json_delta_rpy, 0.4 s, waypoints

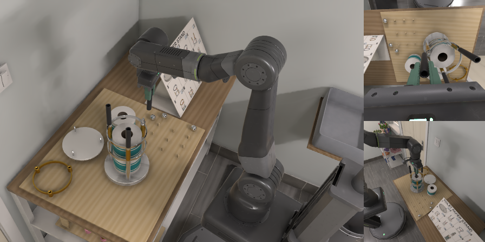R 524 -35 1142, 0 0 -100, -21 98 0, 17. Base. Camera 39 702 2066, 27 -58 -76, -83 -54 11

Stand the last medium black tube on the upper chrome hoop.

{"arm": {"position": {"x": 8.7, "y": 17.1, "z": -4.6}, "rotation": {"roll": 0.2, "pitch": 0.0, "yaw": 0.0}, "grip": 0.00}, "base": {"forward": -0.1, "left": 0.1, "turn_left": 0.0}}
